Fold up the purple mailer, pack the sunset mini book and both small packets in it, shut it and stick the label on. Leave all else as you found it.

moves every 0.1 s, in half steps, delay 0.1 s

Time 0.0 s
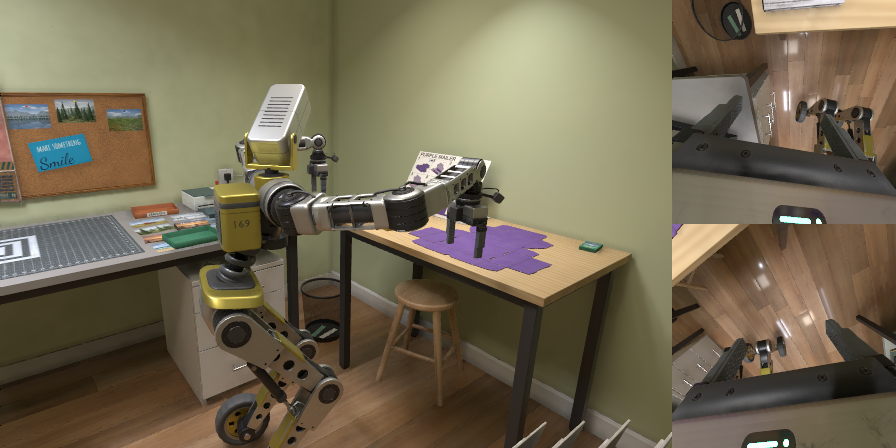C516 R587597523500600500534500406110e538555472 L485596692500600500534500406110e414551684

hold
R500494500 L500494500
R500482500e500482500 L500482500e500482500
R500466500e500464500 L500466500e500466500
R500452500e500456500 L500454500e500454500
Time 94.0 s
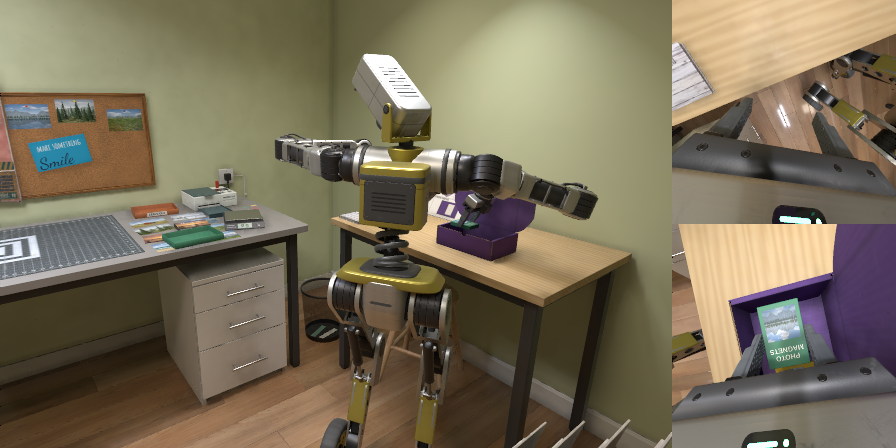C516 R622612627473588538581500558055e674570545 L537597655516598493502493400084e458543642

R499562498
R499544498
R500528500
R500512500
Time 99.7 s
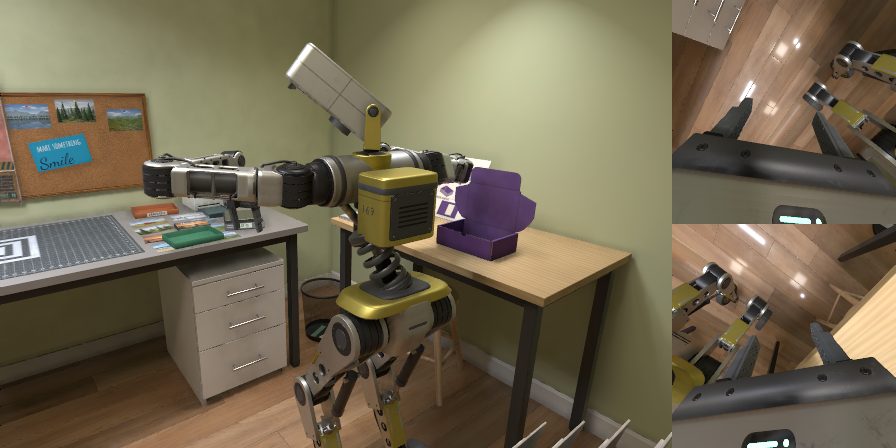C516 R531596612492600495510505599072e609558618 L431597569514598510585493448084e400543496

L497500499 B564505580
B565505583
B567505584
B568505584
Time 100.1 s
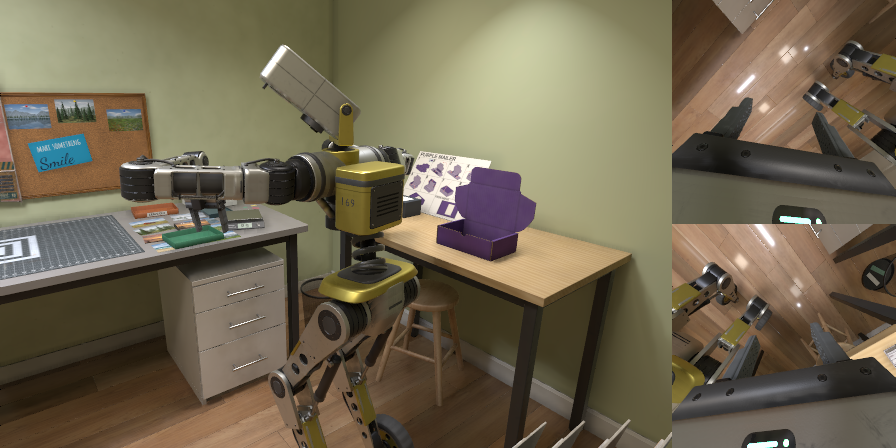C516 R490596631494600494486505599072e565558656 L403597565511598513595493470084e392543487

B567505584
B566505583
L501500497 B564505581
B562505578
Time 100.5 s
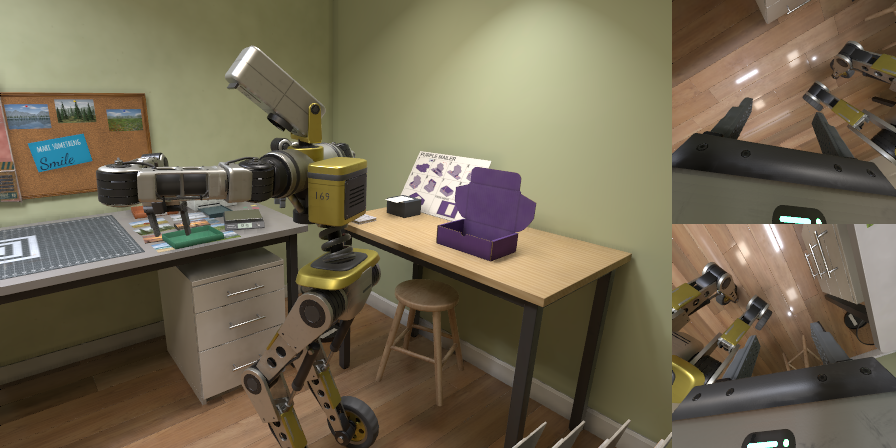C516 R445596640496600492462505592072e511558683 L377597555508598515600493494084e385543476

B559505574
B556504570
B551503565
B547502559
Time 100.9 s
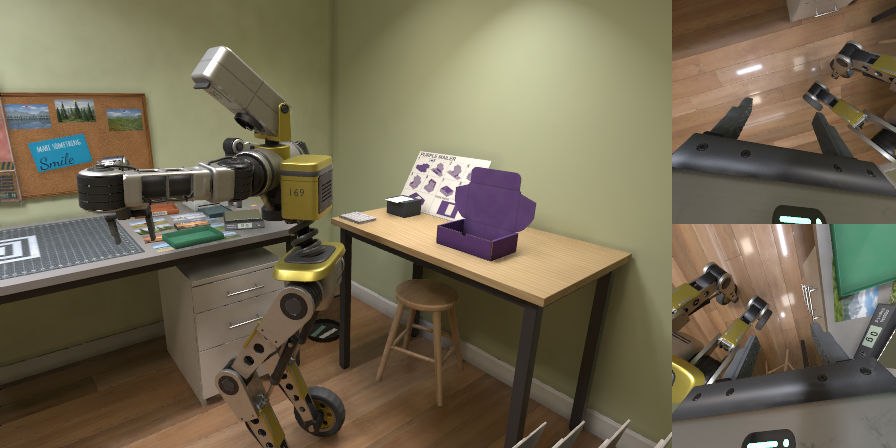C516 R404596638497600492443505582072e458558694 L356597540505598517598493516084e381543465

B542502552
L501500502 B536501545
B530501538
B524501530
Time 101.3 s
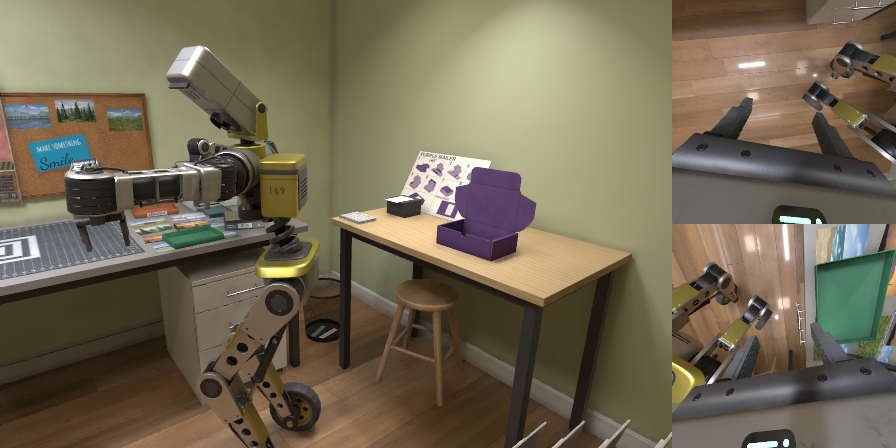C516 R377596632499600491431505572072e420558696 L344597528502598517595493531084e380543457

R503500501 B517501522
L500500500 B511500514
L501498502
hold
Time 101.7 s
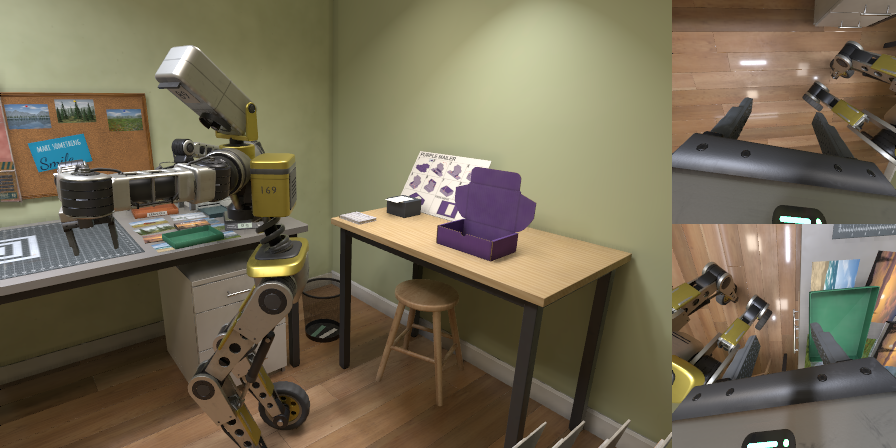C516 R367596629499600491427505568072e403558694 L340597523501598517593493536084e380543453

hold
hold
hold
R484514541502504499538
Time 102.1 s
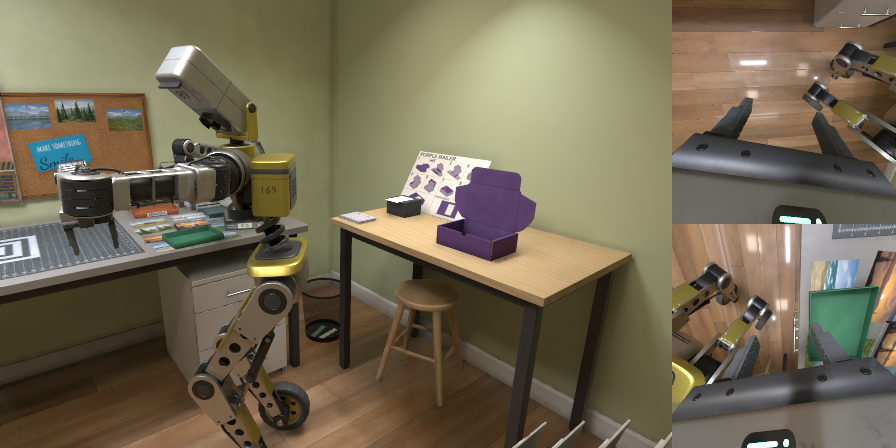C516 R367596629499600491427505568072e403558694 L340597523501598517593493536084e380543454

R469526582502508499500
R461530604502508499500
R461530602504508499500
R462532599504508501500
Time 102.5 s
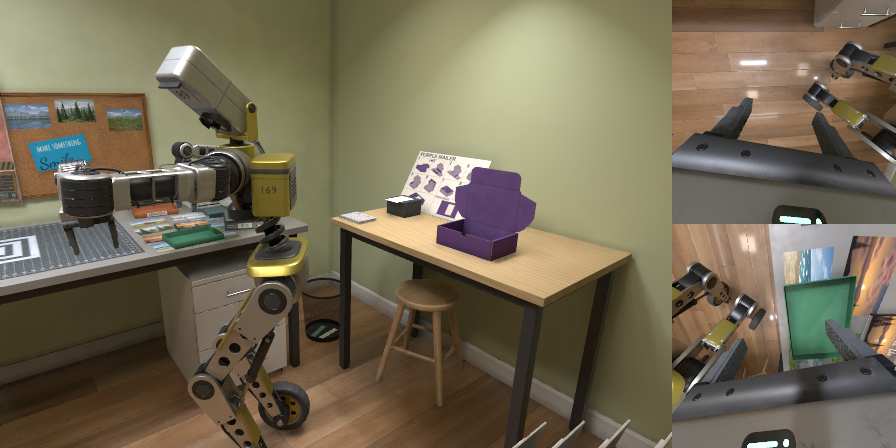C516 R361601646500600492431505572110e412555698 L340597523501598517593493536084e380543454

R462532599504508501500
R462530601504508501500
R462530601504510499500
R462530599504510501500
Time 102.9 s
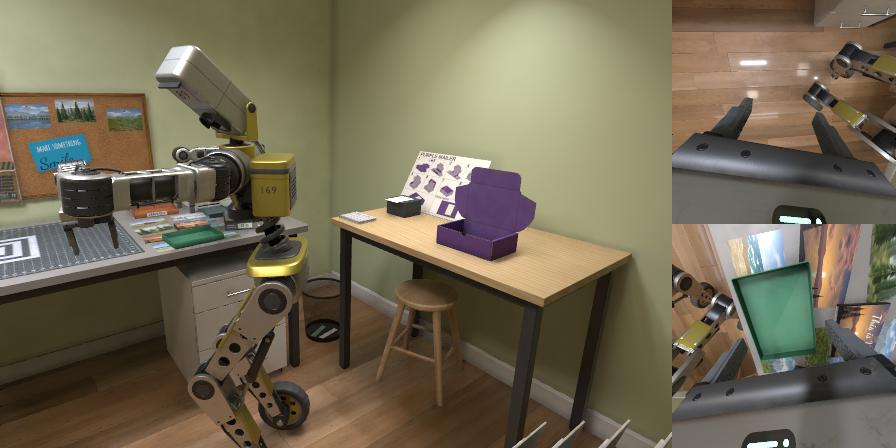C516 R353608667500600495435503576110e419554699 L340597523501598517593493536084e380543454

R462532599504508501500
R459532598504508501500
R459532598504508499500
R462530599504508499500
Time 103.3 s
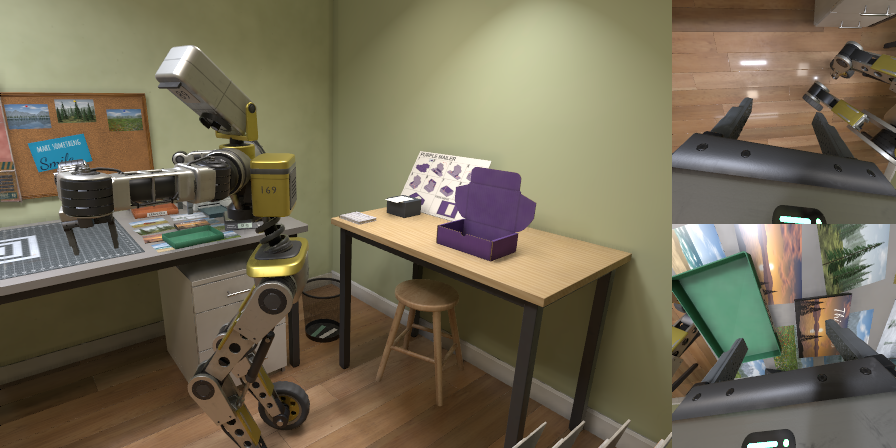C516 R345614689500600498440502580110e417556699 L340597523501598517593493536084e380543454

R464528592504508501500
R477518556504506501500
R489506518
hold
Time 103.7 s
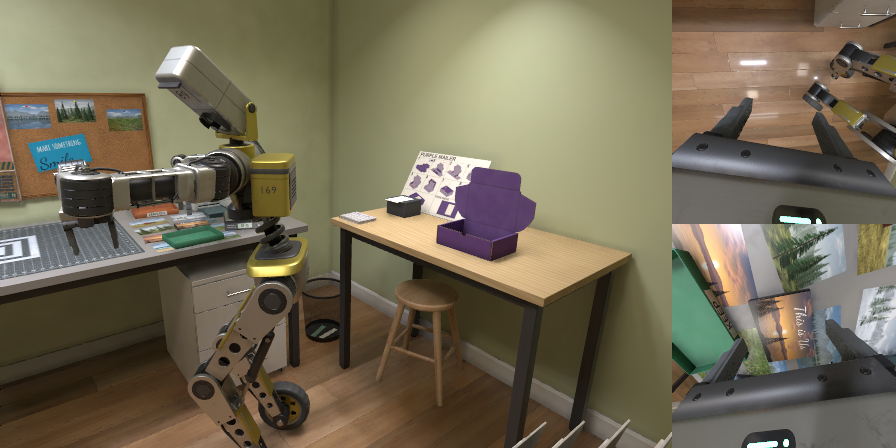C516 R339620704501600500444501583110e410560697 L340597523501598517593493536084e380543454

hold
hold
hold
R510520505500504500500
R520540510500506500500
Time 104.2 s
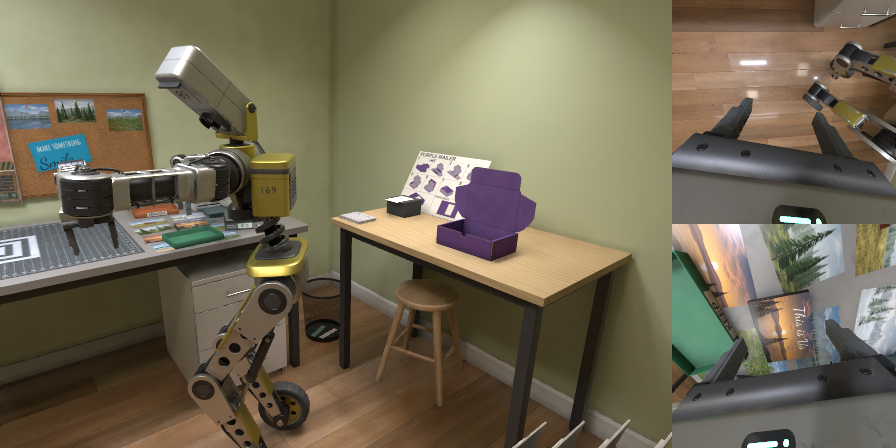C516 R339619704500600500444500583110e410560697 L340597523501598517593493536084e380543454

R527550510500506500500
R524548509500506500500e518494504
R515544508
R508536504500504500500
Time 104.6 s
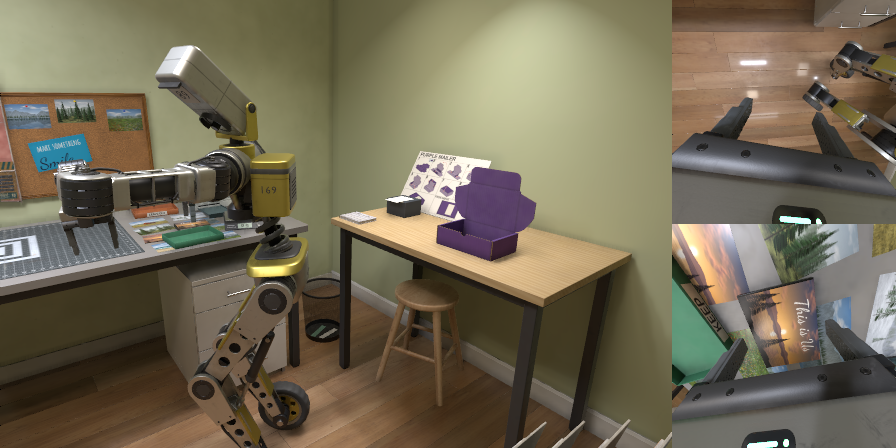C516 R344629706501600500448500585110e413560697 L340597523501598517593493536084e380543454

R503532501
R502526499
R500516500
R500506500
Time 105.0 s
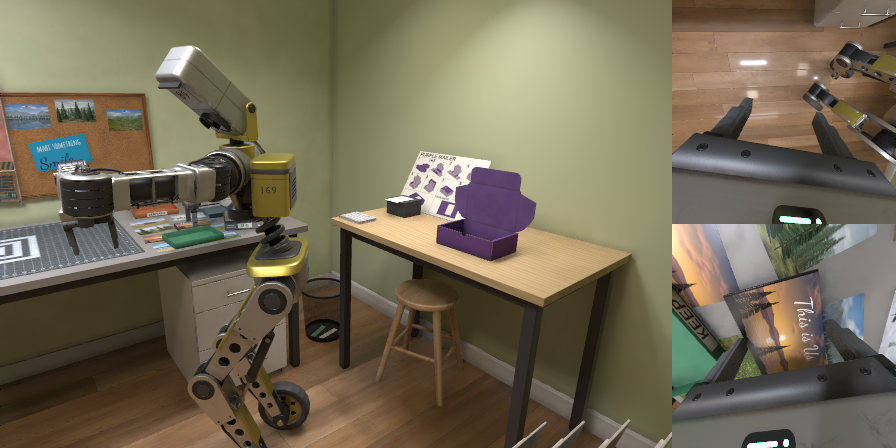C516 R345636707501600500449500586110e413561697 L340597523501598517593493536084e380543454

hold
hold
R500500500500500500488
hold
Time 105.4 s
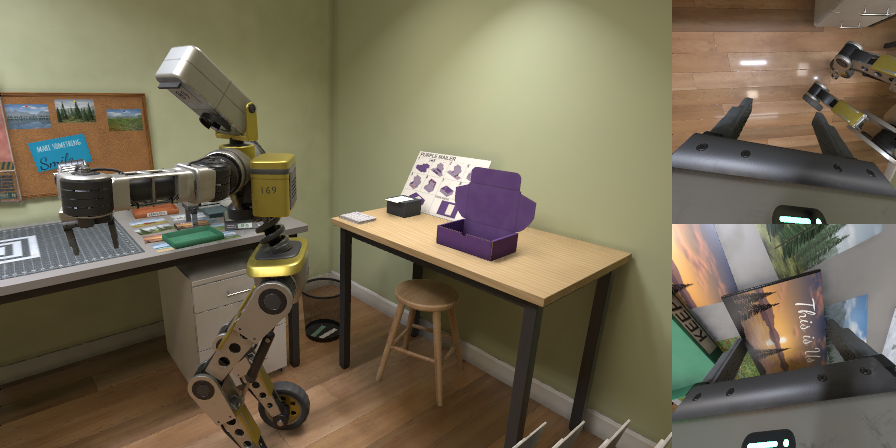C516 R345636707501600500449500586109e413562697 L340597523501598517593493536084e380543454

hold
hold
R500480500500500500491
R500444500
R499418496501498502500
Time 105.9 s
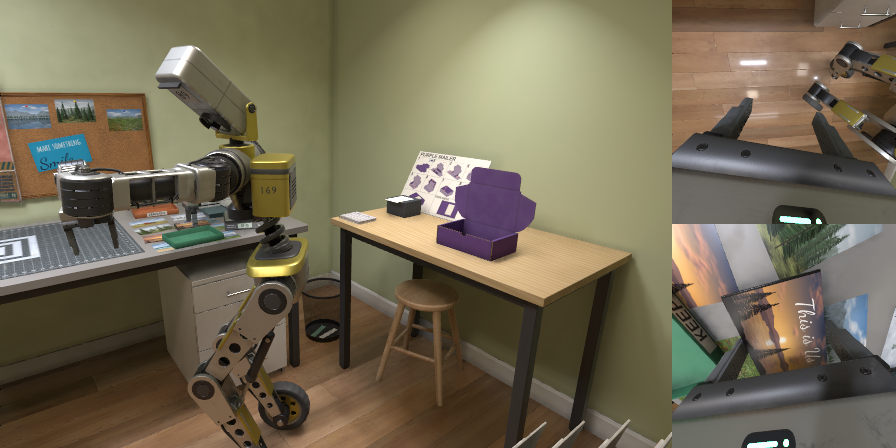C516 R345635707501600500449500586103e413561697 L340597523501598517593493536084e380543454

R501416485500494500500
R503428465500488500500
R504444442498480501500
R507458420500472500500
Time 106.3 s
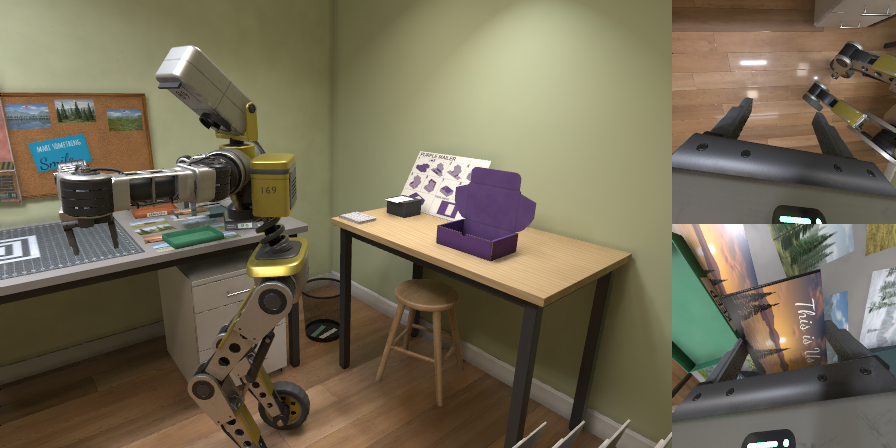C516 R345619703500600500445500584103e416556698 L340597523501598517593493536084e380543454

R509470402499466498500
R510476393499464498500
R509478389498462501500
R509476389498462501500
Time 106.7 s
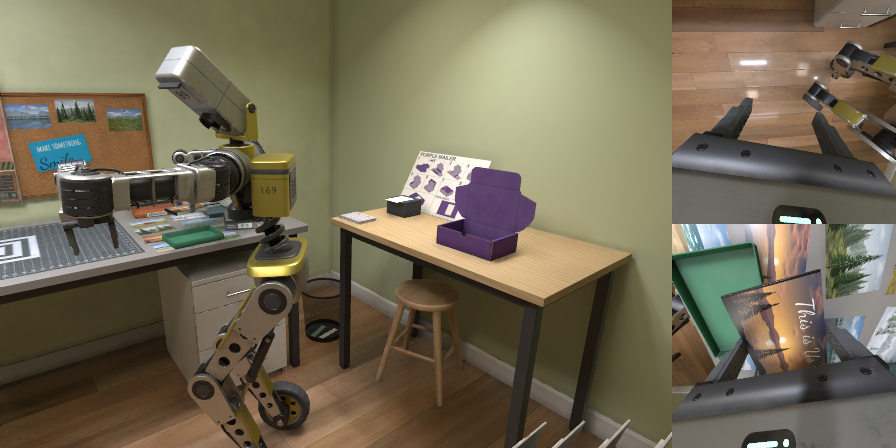C516 R347611684500600501427500569103e417555699 L340597523501598517593493536084e380543454

R509476389500462500500
R509478389499462498500
R509478389499462498500e446512483
R510476391498462501500
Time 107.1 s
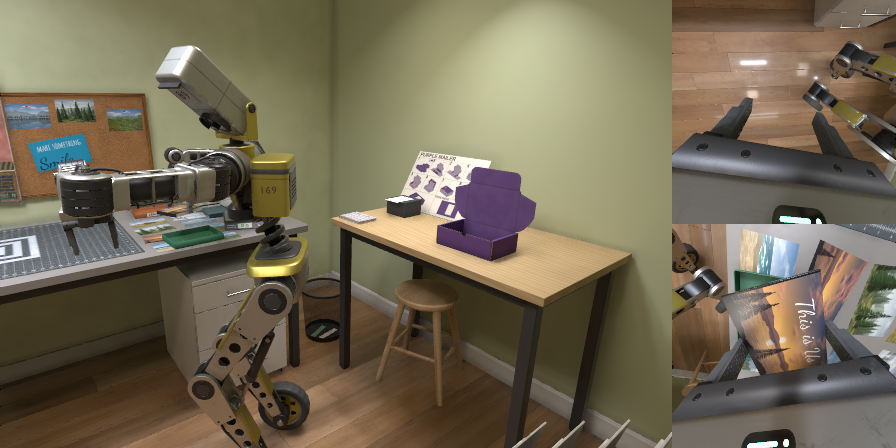C516 R348607660500600501411500546103e410558697 L340597523501598517593493536084e380543454

R510476391498462501500
R512478391499464498500
R509478389500464500500
R507482415500470500500e437502462
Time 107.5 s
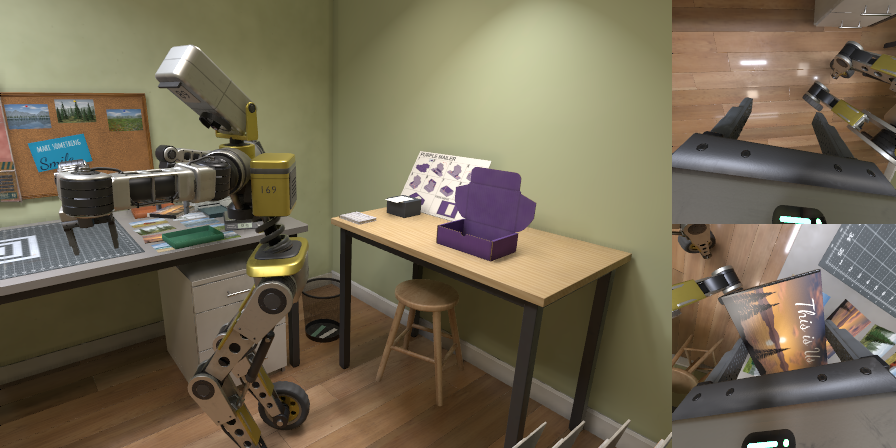C516 R351602636500600500402500519103e396561691 L340597523501599517593493536084e380543454

R505490458
hold
hold
hold
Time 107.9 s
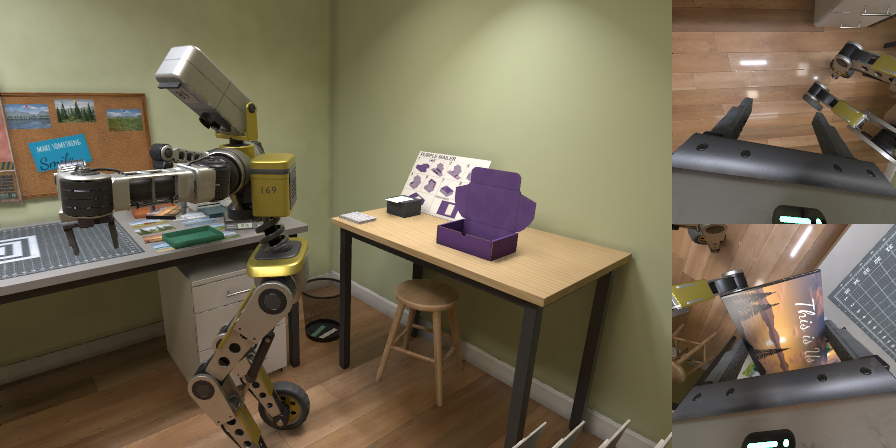C516 R352599625500600500400500506103e387562685 L340597523501598517593493536084e380543454

hold
B498500498
B495500492
B490500484
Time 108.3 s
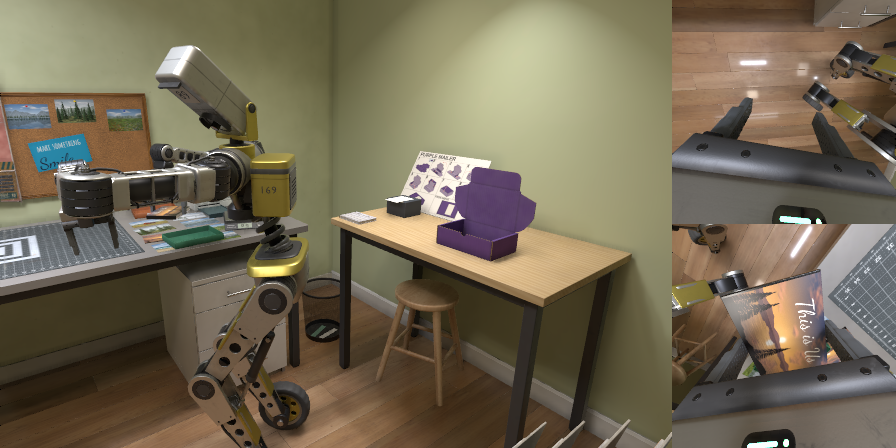C516 R352600626500600500400500507103e388562685 L340597524501598517593493536084e380543454

B485500475
L501500502 B480501466
B475501457
B470501450
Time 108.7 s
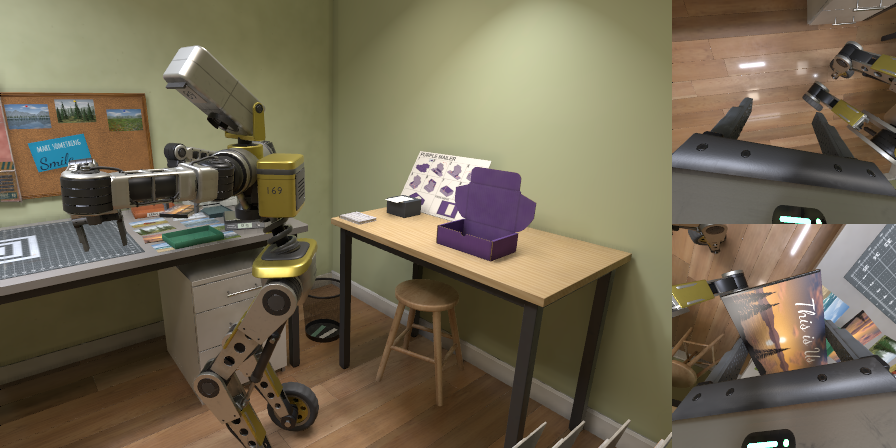C516 R364600632500600500401500515103e402562688 L344597531503598517596493528084e378543458

R503498501 B466502444
B463502438
L500500500 B460503432
B457503426
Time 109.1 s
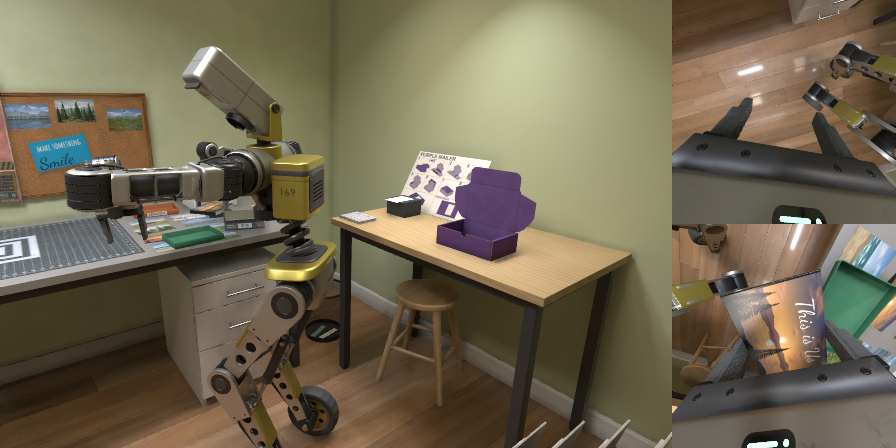C516 R391599642500600500405500532103e436562691 L353597546505598516599493511084e374543467

B454503422
B452503420
B451504418
L500498500 B451504417
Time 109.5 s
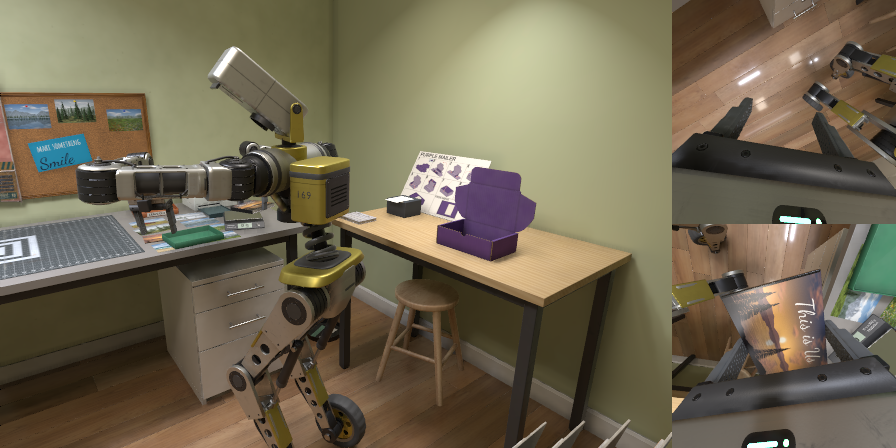C516 R429600647500600500415500553103e482562685 L370597563509599515599493488084e372543481

R500500500 B451504417
B451504417
B452504419
B454503421
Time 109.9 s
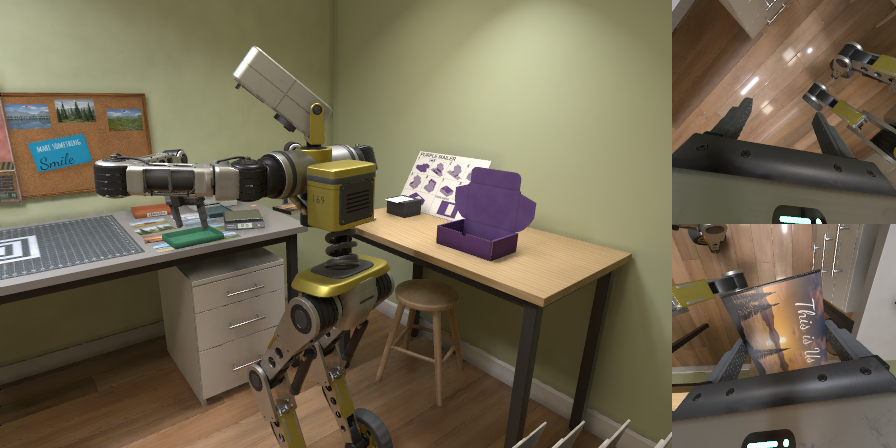C516 R469600644500600500431500572103e530562666 L391597576512599512593493464084e373543496

B456503425
B458503429
B461503435
B465502441
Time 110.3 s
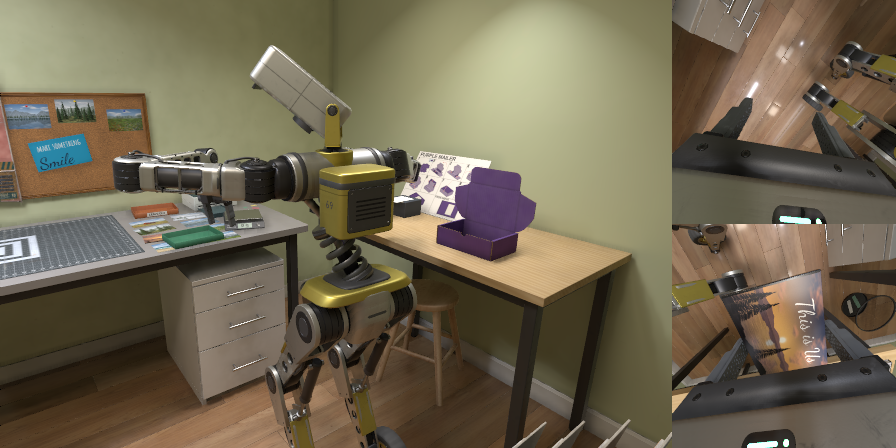C516 R503600632500600500448500586103e569562640 L412597583515599509583493444084e377543510

B469501448
B474501455
R498498501 L499502498 B478501462
L497502499 B483501471
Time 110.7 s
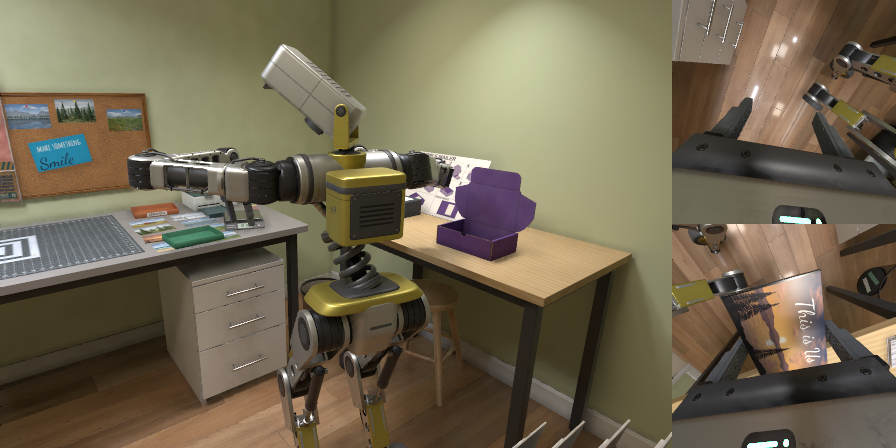C516 R524600620500600500462500592103e592562616 L427597585516599507573493432084e382543518

B488500479
R498500501 B493500488
L498500501
hold
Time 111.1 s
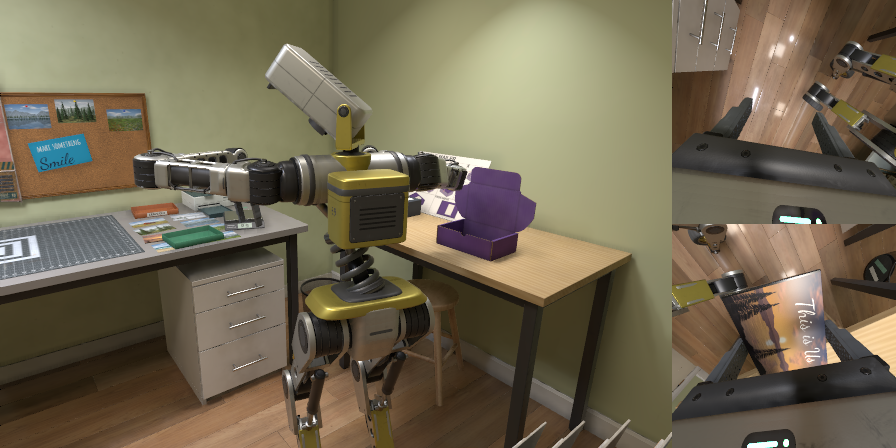C516 R531600615500600500467500594103e600562606 L433597585516599506570493429084e384543522

hold
hold
hold
hold
B501500497
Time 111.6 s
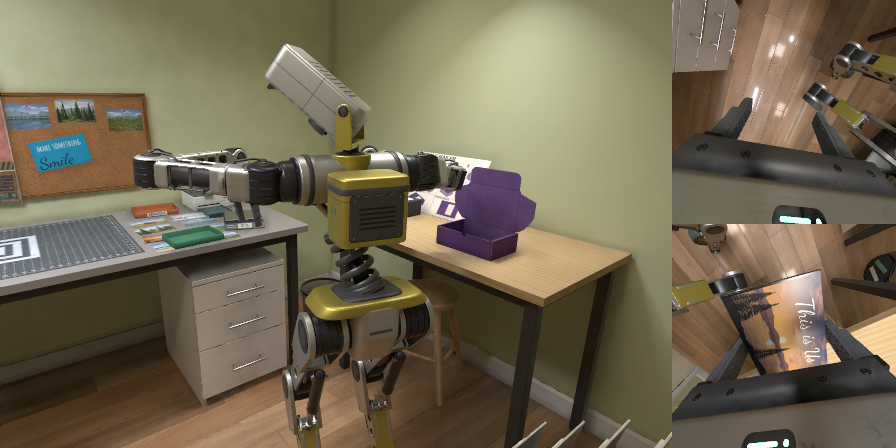C516 R531600615500600500467500594103e600562606 L432597585516598506570493429084e384543521

B502500490
B504500482
B506500473
B508500465
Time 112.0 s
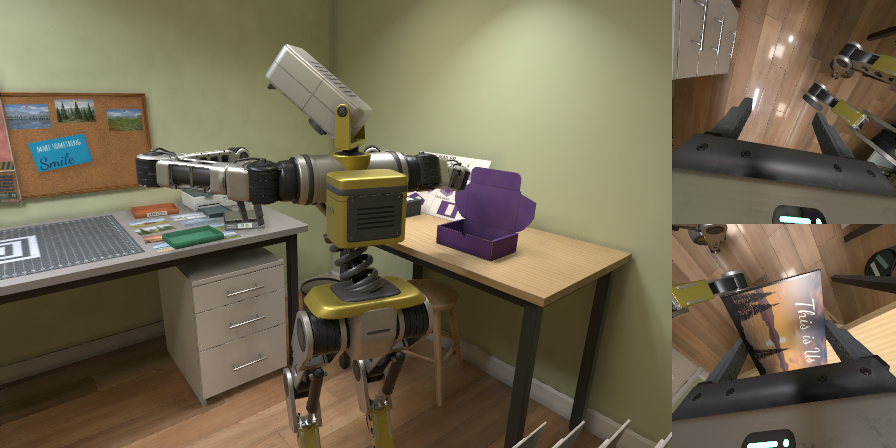C516 R534600615500600500470500595103e602562604 L435597589516598505567493426084e384543526

L501500502 B510500458
R502500499 B511499451
B513499444
L503500501 B514499437
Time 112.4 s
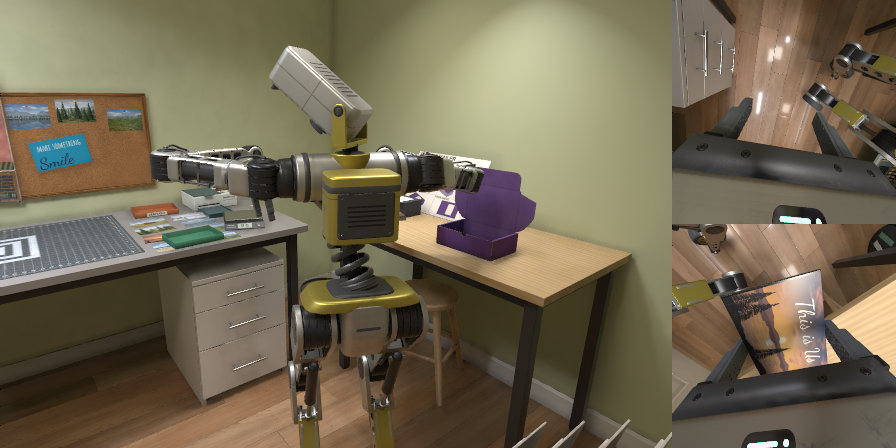C516 R546600616500600500483500599103e611562596 L444597603517598503557493418084e385543545

B515499432
B516499428
R502498499 B518499424
B518499420
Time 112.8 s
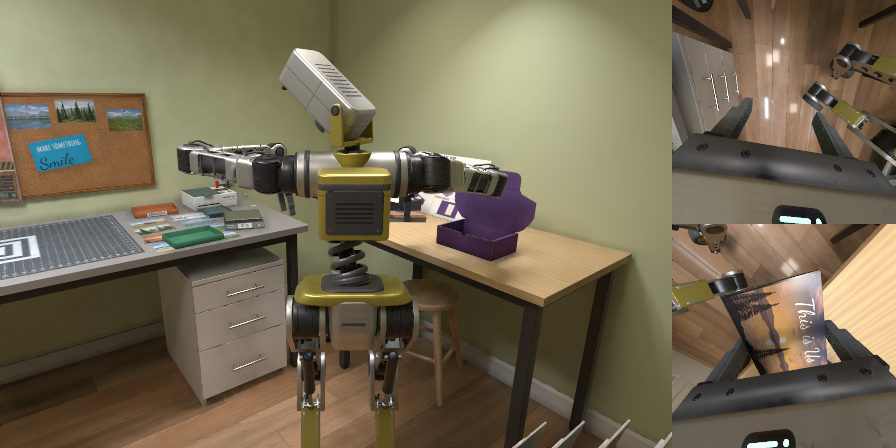C516 R565600613500600500503500600103e625562581 L463597622517598500539493408084e393543576

B518499418
B519498417
B519498416
B519498416
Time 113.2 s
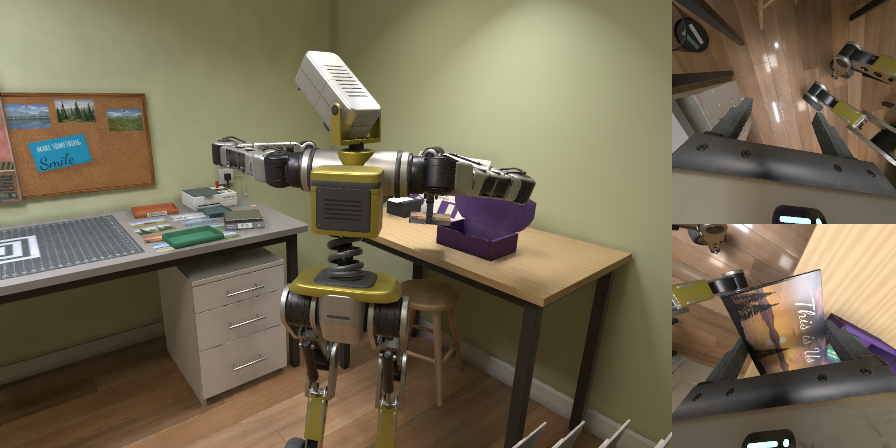C516 R586599605500600500528500596103e636562560 L489597639517598495515493401084e410543611

B519499417
B519499419
B518499421
B517499425
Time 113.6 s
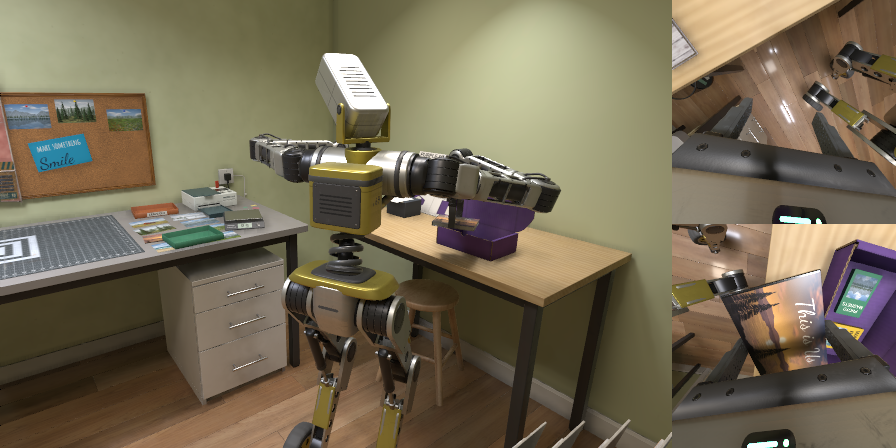C516 R605600593500600500550500586103e642562536 L519597649515598491491493401084e435543642

B516499429
B514499434
B513499440
B512499447
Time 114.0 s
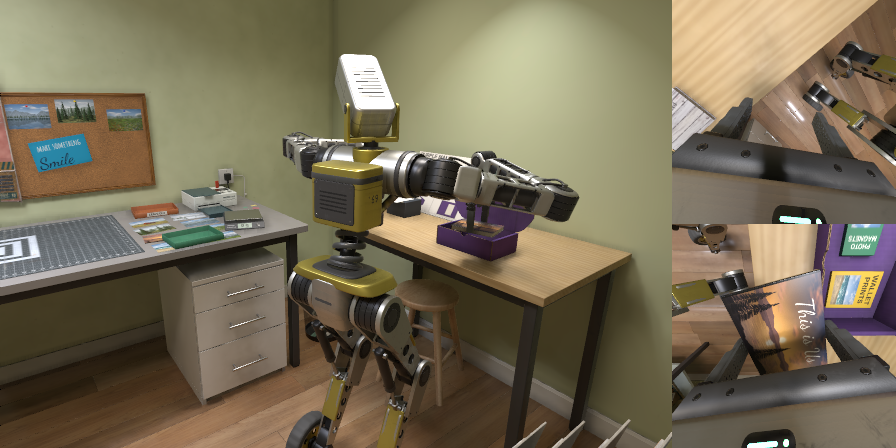C516 R618600578500600500567500574103e642562515 L545597651513599488470493405084e463543662

B511499453
L498500501 B509500460
B507500468
R499498503 B505500477
